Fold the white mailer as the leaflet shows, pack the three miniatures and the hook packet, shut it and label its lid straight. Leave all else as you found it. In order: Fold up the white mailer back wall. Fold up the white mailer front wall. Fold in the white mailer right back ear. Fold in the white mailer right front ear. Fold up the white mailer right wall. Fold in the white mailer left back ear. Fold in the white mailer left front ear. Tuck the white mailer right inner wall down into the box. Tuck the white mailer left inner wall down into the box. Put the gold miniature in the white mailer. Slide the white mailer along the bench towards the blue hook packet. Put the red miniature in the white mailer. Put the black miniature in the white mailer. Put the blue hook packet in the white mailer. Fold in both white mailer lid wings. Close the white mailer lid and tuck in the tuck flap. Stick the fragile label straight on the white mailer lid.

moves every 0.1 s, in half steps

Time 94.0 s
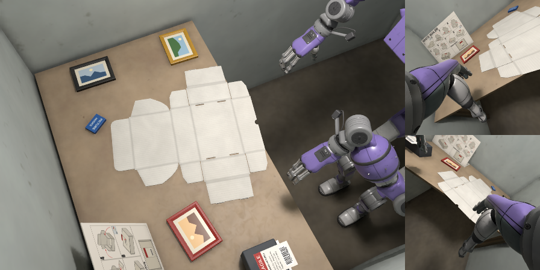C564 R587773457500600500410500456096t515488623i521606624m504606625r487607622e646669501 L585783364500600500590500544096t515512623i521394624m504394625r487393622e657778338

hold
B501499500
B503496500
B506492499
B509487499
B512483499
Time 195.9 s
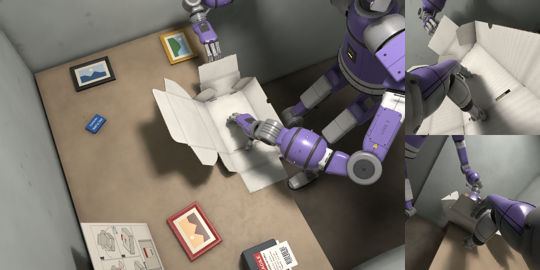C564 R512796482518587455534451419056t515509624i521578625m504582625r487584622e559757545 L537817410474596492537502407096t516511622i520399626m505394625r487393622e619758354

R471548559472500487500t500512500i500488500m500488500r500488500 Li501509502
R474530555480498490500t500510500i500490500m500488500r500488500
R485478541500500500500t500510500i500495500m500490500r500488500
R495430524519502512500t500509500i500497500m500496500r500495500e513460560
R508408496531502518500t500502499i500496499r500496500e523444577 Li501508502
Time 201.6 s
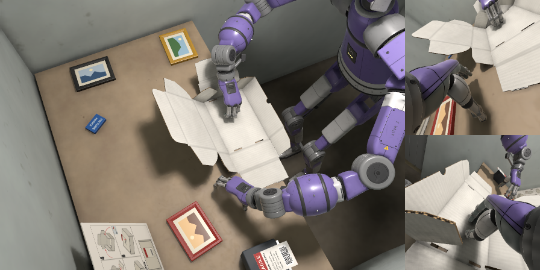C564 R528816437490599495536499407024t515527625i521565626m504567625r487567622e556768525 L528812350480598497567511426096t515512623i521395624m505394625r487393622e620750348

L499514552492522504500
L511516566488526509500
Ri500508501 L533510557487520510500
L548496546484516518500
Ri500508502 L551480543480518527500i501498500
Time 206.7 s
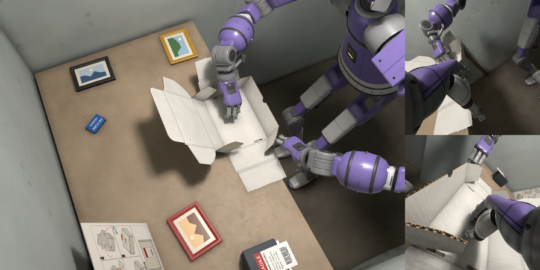C564 R528816436490599494536498407026t515526625i521569626m504566625r487567622e556768525 L579813387489599503546508411096t515512623i521394624m504394625r488393622e655740339

Ri500492498 L436474519496508499500
Rt501503500 L437480528
L444490538498500499500
Ri500498500 L453498550498498499500m499498500
Ri501500500 L472508551498498499500
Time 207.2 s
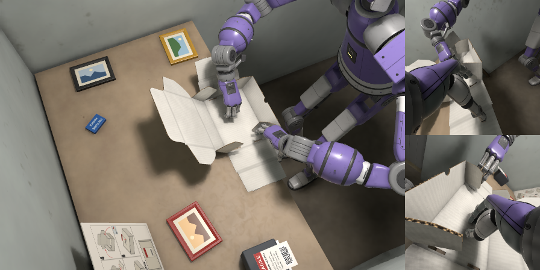C564 R528816437490599496536500407020t515529624i521562624m504566625r487567622e556768525 L562808396490600500542504409096t515512623i521396625m504394625r487393622e640748342

Rt501501500i500502500 L491516548e476518509
L507520538i500497499
Ri500503501 L510518530
Rt501499500i500504501 L505512516
Rt501499501
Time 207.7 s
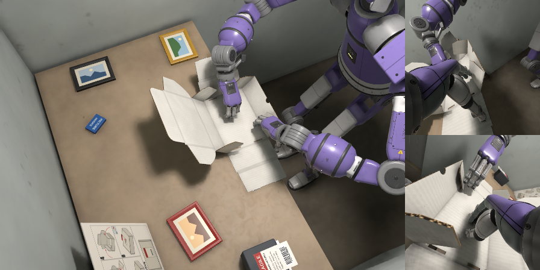C564 R528816437490599496536500407020t515529624i521562624m504566625r487567622e555768525 L562811405490600500542504409096t515512623i521394624m504393625r487393622e636752345

Ri500505502 L500502500
Rt501498501i500506502
Ri500506502
Ri501507502
Rt501497501i501508502 Li501500500
Ri501509502
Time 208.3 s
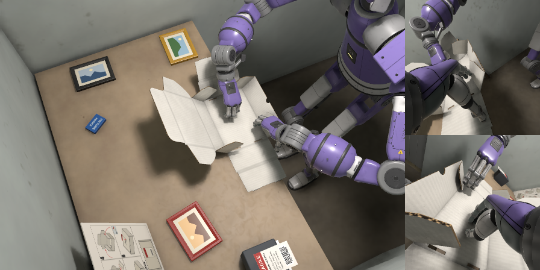C564 R528816437490599495536499407020t515529624i521563625m504566625r487567622e555768525 L563812405490600500542504409096t515512623i521393624m504393625r487393622e637752345

Rt500497501i500510502 Li501501500
Rt500496501 L492492481500502500500
Ri500511502 L484480461500504500500i500502500
Rt500495501 L489478447i500504501
Ri501512502 L502482444
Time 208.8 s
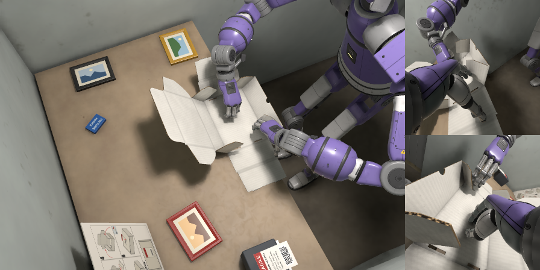C564 R528816437490599495536499407021t515529624i521564625m504566625r487567622e555768525 L561808398490600500540504409096t515512623i521396624m504393625r487393622e637749343

L521494451i500499500
Rt500494501i501512502 L535504459502500501500i500497500
L507502453503496500500
Ri501512502 L466492442500490497500i500499500
Rt500494501 L459458457498472496500
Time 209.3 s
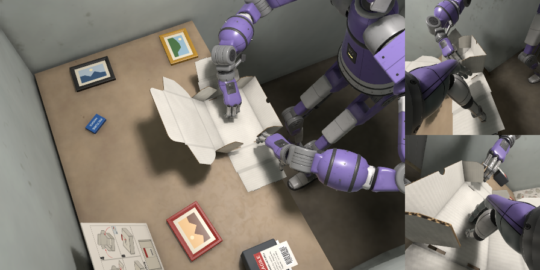C564 R528816437490599495536499407022t515529624i521565625m504566625r487567622e556768525 L562806384490600501544505410096t515512623i521394624m504393625r487393622e643744340

Rt500493501i500513502 L481424488499454494500
Rt499493501 L492418511500444493500
L490436520502442494500
L479460524502442497500
Rt500493501i501513502 L471478526503442500500
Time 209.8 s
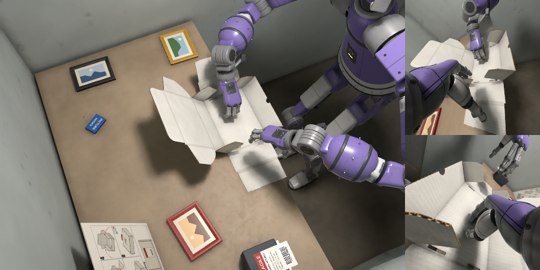C564 R528816437490599495536499407023t515528624i521565625m504566625r487567622e556768525 L559790385495600497578502438096t515512623i521394624m504393625r487393622e644739338

L467490528503442500500
L466494529504440498500e454536518
Rt500493501i501514502 L466496529503442500500
L465496527501442498500
Rt500493501 L465496527501442498500
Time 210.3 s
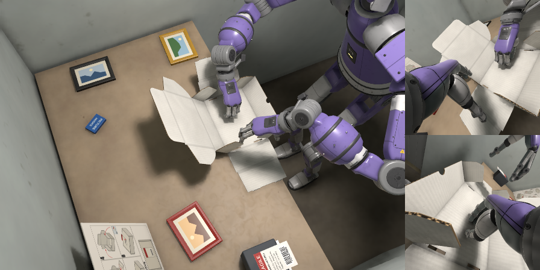C564 R528816437490599495536499407023t515528624i521566625m504566625r487567622e556768525 L549787394498600498600502494096t515512623i521394624m504393625r487393622e631750344

L466494529503442500500
L466496529501442498500
L467498528501444498500
L467496528501442498500e421524563
Ri501514502 L468496526501444498500e422516564
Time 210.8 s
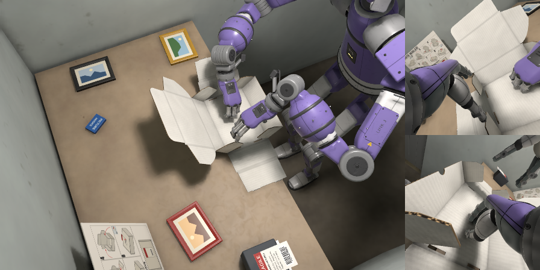C564 R528816437490599495536499407024t515527624i521566625m504566625r487567622e556768525 L540785402499600500588501547096t515512623i521394624m504393625r487393622e611760359

L476498519500462497500
L490502507500486497500
Rt500493502i501514502
hold
hold
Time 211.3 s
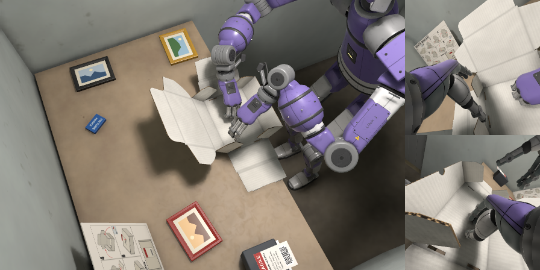C564 R528816437490599495536499407026t515526625i521569626m504566625r487567622e556768525 L538785404500600500579500561096t515512623i521394624m504393625r487393622e604761365

Rt500494501 Lt500502499i500497499m500499500
Rt500494501i501510501 Lt500509496i500489495m500494497r500497498
Lt500517491i500482489m500487492r500489494
Ri501509501 Lt501520487i500481486m500480486r501486491
Rt500495500i500508501 Lt500515487m501486489r501485489
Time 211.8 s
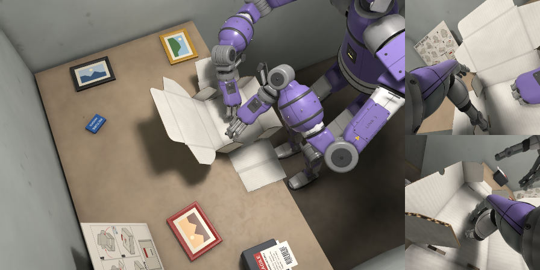C564 R528816437490599495536499407026t515527625i521570626m504566625r487567622e556768525 L538785404500600500579500561096t516528615i521377616m503380617r487383616e604761365

Ri500507501 Lt499507493i500492492m501491492
Ri500506501 Lt499503496i500497496m500495496r500493494
Rt500496501i500506502 Li500499498r500494495
Ri500505502 L498502499
L490532493500516500500
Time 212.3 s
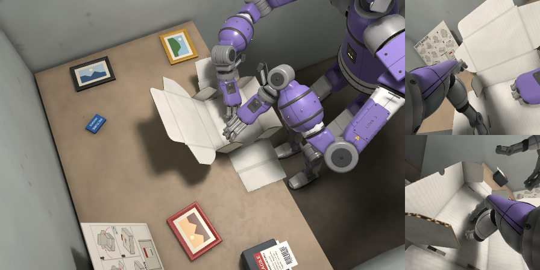C564 R528816437491599494536498407027t515525625i521569626m504566625r487567622e556768525 L538785404500600500579500561096t515536606i521370607m504370609r488370605e604761365

Rt500497500i501505501 L484568485500536500500
Rt500498500 L485574484500534500500
Ri501504500 L490560490500520500500
L502538501
Rt500499501i500503501 L518518509502502501500
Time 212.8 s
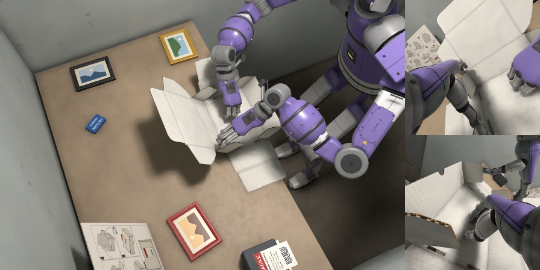C564 R528816437491599494536498407027t515525624i521569626m504566625r487567622e556768525 L535800402500600500590500543096t515536606i521370607m504370609r488369605e613764362

Rt500499501 L532506511e519502492
Rt500500501 L539500514
Ri500501500 L538498516
L540502517
Rt501500500 L541508515
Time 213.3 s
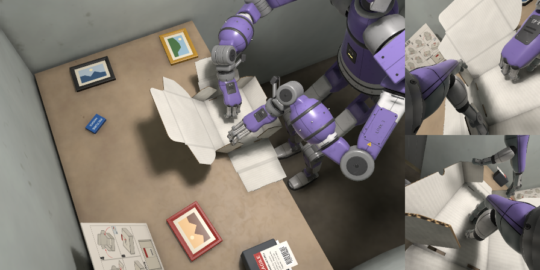C564 R528816437490599495536499407026t515526625i521569626m504566625r487567622e556768525 L546800406500600500591500542096t515536606i521370607m504370609r488369604e618765360

Ri500499500 L539512514
Rt501500499 L535518513
Rt501501499i500498500 L530520513
L523518509
Ri500498500 L511514506
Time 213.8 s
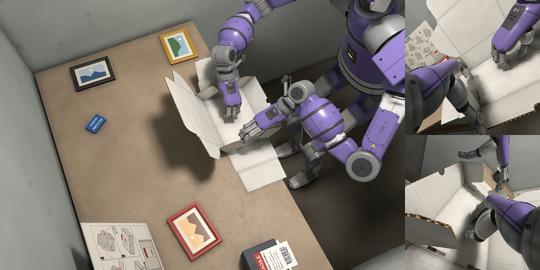C564 R528816436490599494536498407027t515525624i521568626m504566625r487567622e556768525 L555804409500600500591500542096t515536606i521370607m504369609r488369604e624768361

Rt501503500 L503510502
Ri500497500
Rt501504500
hold
Rt502505500i500496500
L502498497493498512500e507498498
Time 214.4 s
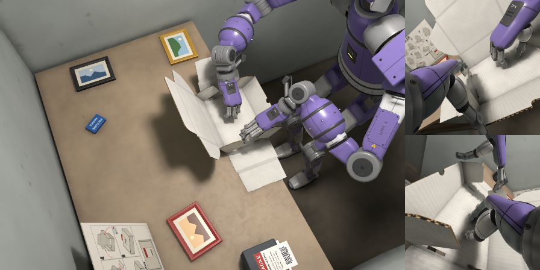C564 R528816436490599494536498407027t515525625i521568626m504566625r487567622e556768525 L556805409499600499590501543096t515536606i521370607m504369609r488369604e625769361

Ri500495499 L508496496485494526500
Rt502505499 L509496494483492532500
Rt502506499 L506496495483492532500
Ri500495499 L493494492489494522500
L477494488
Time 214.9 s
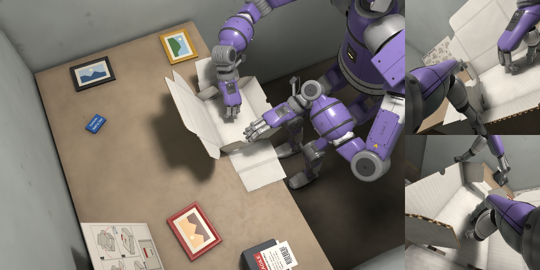C564 R528816437490599495536499407025t515526625i521567625m504566625r487567622e556768525 L556804408475596487584528546096t515537606i521370607m504369609r488369604e630771362

Rt502506499 L465494484501498498500
L459496482503498492500e472486494
L454500481503500492500e470484493
L454504481502500494500t502499502
Ri501497500 L463510483504498491500
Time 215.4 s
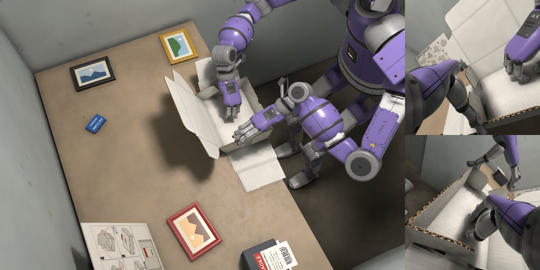C564 R528816437490599495536499407024t515527625i521565625m504566625r487567622e556768525 L546801404483598490586519547096t514537606i521370607m504369609r488369604e623768361

Rt502506499i501498500 L474518488508498486500t502499502
L485516494507500490500t502499501
Rt502506499
Ri500499500
hold
hold
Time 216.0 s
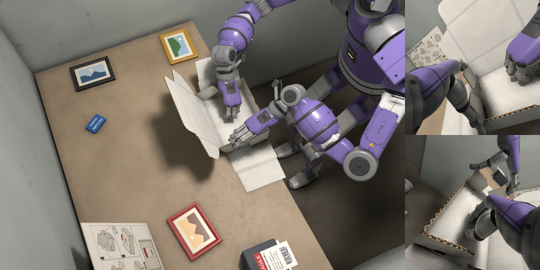C564 R528816437490599495536499407022t515528624i521565625m504566625r487567622e556768525 L544803403489599495587512548096t515537606i521370607m504369608r488369604e621767361

Ri499500500 L498506503497492500500
Rt502504499 L499506512497482500500
L498506519500474500500
Ri500501500 L496506522500472500500t503499500
L496504522500472500500
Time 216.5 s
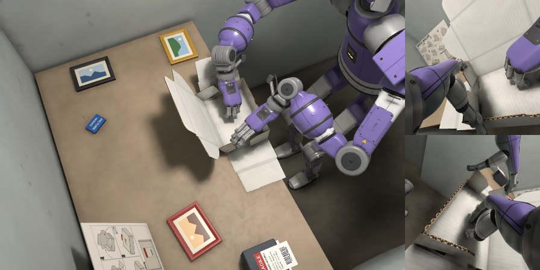C564 R528816437490599495536499407022t515529624i521565625m504566625r487567622e556768525 L545803406491599493578511561096t514536606i521370607m504369608r488369604e617771368

L499504522500470500500e471516543
Rt503502500i501501501 L500504520501470498500t503499501
L500506520502472497500
Rt503501500 L501506516501480496500i499500500
Rt502501500i500502501 Lt503499501m501501500
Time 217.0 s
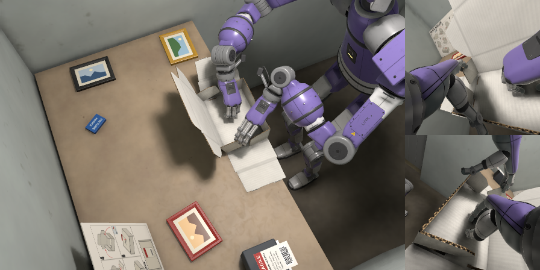C564 R528816437490599495536499407022t515529624i521565625m504566625r487567622e556768525 L545804411494600493561509578096t515536606i522370607m503369608r488369604e611775378

L499502502500498500500
hold
Rt502500500i500503501 Lt504499501i498500499
L498498496494504505500
L500490493488514509500m502501500
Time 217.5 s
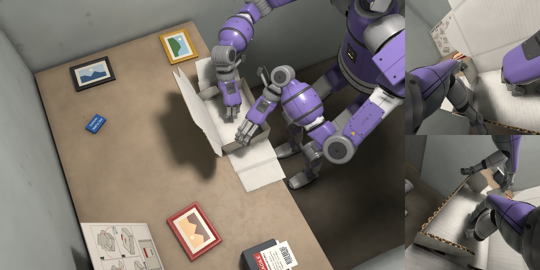C564 R528816437490599495536498407022t515529624i521565625m504566625r487567622e556768525 L545803411493599492562511577096t516536606i521371607m504369608r488369604e611775378

Ri500504501 L498490486488524509500
L494496481492530507500t500499501m500501500
Rt502499501 L493498475495534504500i501500500m499500500e526474445
Ri500505502 L496500475499536502500t498498501m499499500e530468440
L497502473500538500500t497498501
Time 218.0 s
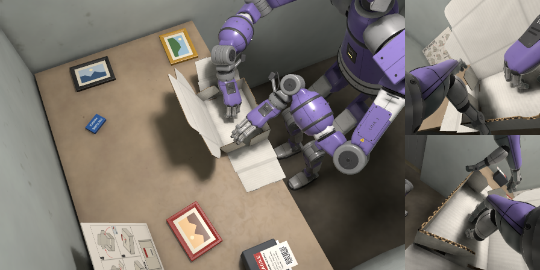C564 R528816437490599495536498407022t515529624i521565625m504566625r487567622e556768525 L544801406484598489581519556096t519537606i521371606m504370608r488369604e617769365

Rt502498501 L499502474500536500500t496498501
Rt502498501 L499502482500524500500
Rt502497501i501506501 Lt496498502
Ri501507501 Lt497497502
hold
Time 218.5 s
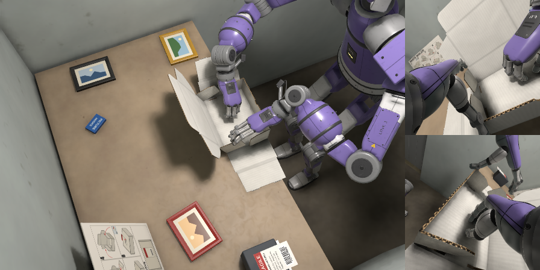C564 R528816437490599495536498407021t515529624i521565625m504566625r487567622e556768525 L545801403483598492589519541096t516537606i521371606m504369608r488369604e622765358

Rt502496500 Lt497498502
Rt502495500 L498504496501502498500
Ri500507501 L498504493
Rt502495501 L498504493501500498500t497498501
L497506498502496497500
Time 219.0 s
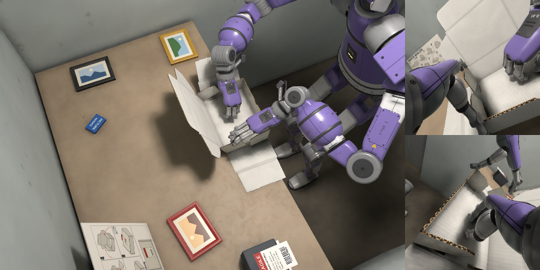C564 R528816437490599495536498407022t515528624i521565625m504566625r487567622e556768525 L545801403484599493590517541096t515536606i521371606m504369608r488369604e622764357

L496506499501494496500
Ri501508502 L494506501501494496500
Rt502495502 L495506506502490497500
Rt502494502 L496504512501482498500
L497504518500478500500t502498502
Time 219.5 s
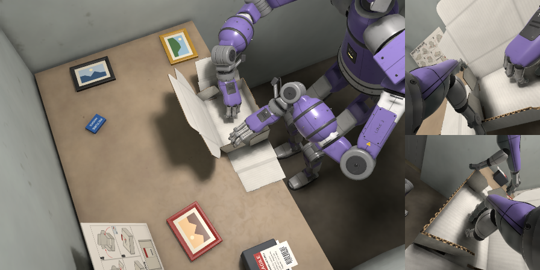C564 R528816437490599495536499407022t515529624i521566625m504566625r487567622e556768525 L544802405489599493585513551096t511536606i521371606m504369608r488369604e619767361

Ri500508502 L498506519500476500500t503498502
Rt501493501i500509502 L500506517500476500500t504498501e475518534
L500508517500476500500t505499501e477516535
Rt501493501 L501508518500476500500t505499501e480516537
Rt501493501 L503510520500476500500t506499502m500502501
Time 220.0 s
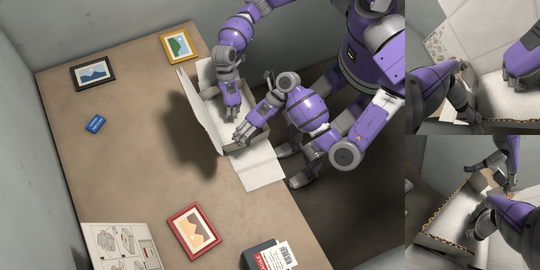C564 R528816437490599495536499407022t515528624i521565625m504566625r487567622e556768525 L545803409490599492572513569096t513536606i521371606m504368608r488369604e613771370

L504512521500476497500
Rt501492501i500510502 L504514521502476497500t506499501
L502516517502482497500t506499501e497520538
L502516511502486497500e508524536
Ri501511502 L499512504502492497500t504499501m500503502e510518527
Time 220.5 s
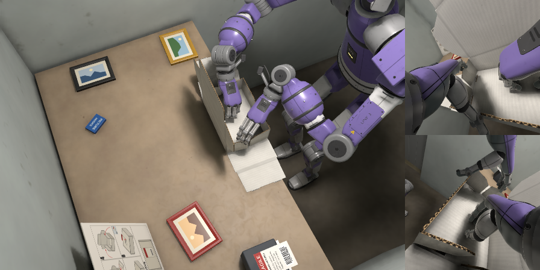C564 R528816437490599495536499407024t515527624i521565625m504566625r487567622e556768525 L547805413494600492560510579096t516536606i521371606m503368607r488369604e612776380

Le504508511
L497506500m501503502
Lt502499500m502503502
Ri501512502 L497506500t501499500m502503502
Rt501494502
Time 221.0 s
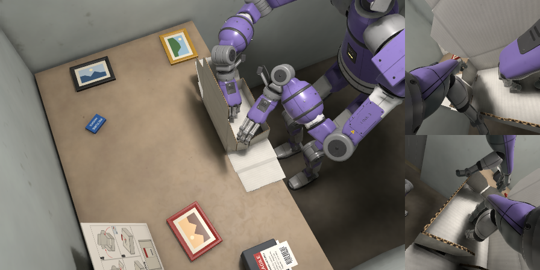C564 R528816437490599495536499407024t515527624i521565625m504566625r487567622e556768525 L547805413494600492559510580096t517537606i521371606m504370608r488369604e612777382

Lt500498501
Lm501503502
Rt500494501
hold
Lt500499501m501502502
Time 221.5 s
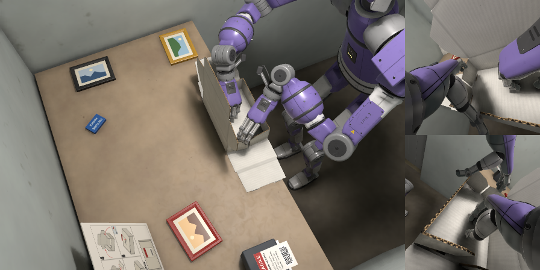C564 R528816437490599495536499407025t515527625i521567626m504566625r487567622e556768525 L547805413494600492559510580096t516536606i521371606m504371608r488369604e612777382

Ri501509501 Lm501501502
hold
hold
R498500506503502500500t500490500i501512500m500504500r500504500 L500508497502504497500
R497478508t500483500i500518500m500510500r500510500 L502508497502506497500
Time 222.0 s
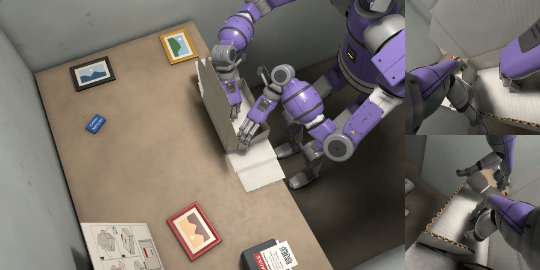C564 R528816437490599496535500406032t515523625i521573626m504567625r487568622e555768525 L547806413494600492560510580096t516536606i521371606m504369608r488369604e613777381

R496444505500504500500t500484499i500520499m500515500r500514500 L502508497503506500500t499500500m502502501
R498418503t500488499i499510499m500517500r500516500 Lt499500500
R499404502t500488500i500507500m500517500r500516500
R495398506t500487500i500508500m500517500r500517500 L500506500
R489414534498500496500t500485499i500513500m500517500r500514499 Lm500503502
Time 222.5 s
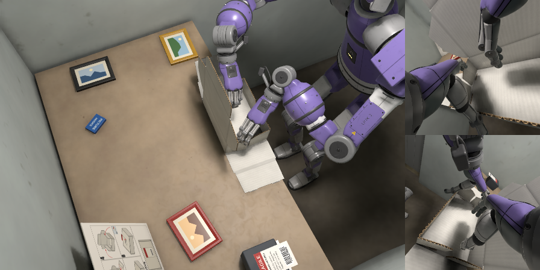C564 R527791440490599496534500406083t515498625i521596626m504595626r487595622e550761528 L547806413494600493562510578096t515537606i521371606m505369608r488369604e614777380

R482434564496500495500t500487498i500511499m500514500r500512499
R476446587495498494500i500506499r500508500
R474456595493498492500r500506500 Lm499504502
R472468599492500491500
R467480598488498489500
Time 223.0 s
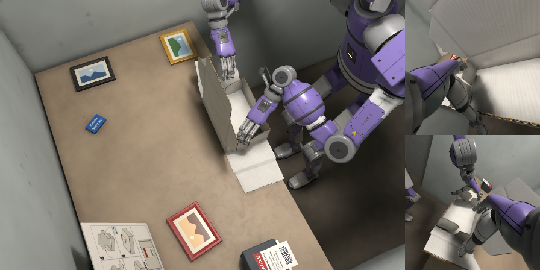C564 R521778464496599489534491406096t515488623i521605625m504606626r487607622e554750546 L547806413494600493562510578096t515537606i521371606m505369608r488369604e614777380

R462496601482498487500
R458510606476498485500
R461518603473496483500 Lm499504502
R459524602470496483500
R461548583470498483500
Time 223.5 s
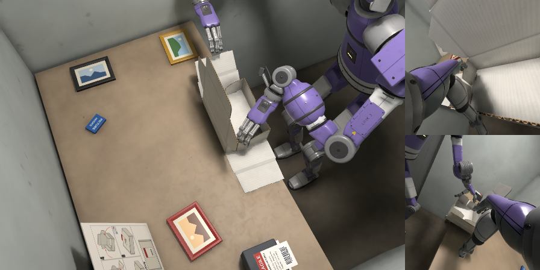C564 R511781491510593464533462414096t515487623i521605625m504606626r487607621e561746556 L547806413494600493562509578096t515537606i521371606m505369608r488369604e614777380

R467574561469498482500 Lm498505503
R477592531469496482500
R489594502474496485500
R505568474
R516530452506498502500e508514496
